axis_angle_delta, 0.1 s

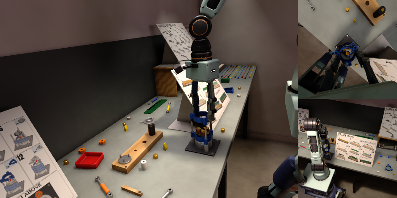R 344 83 132, 0 0 -100, 86 -51 0, 58. Base. Camera 167 706 411, 50 -80 -31, -86 -49 -12

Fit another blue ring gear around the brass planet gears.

position: 0.0 0.0 -1.8; rotation: -0.61 -0.69 -0.38 0.1; gripper: 4.8
base: 0.0 0.0 0.0
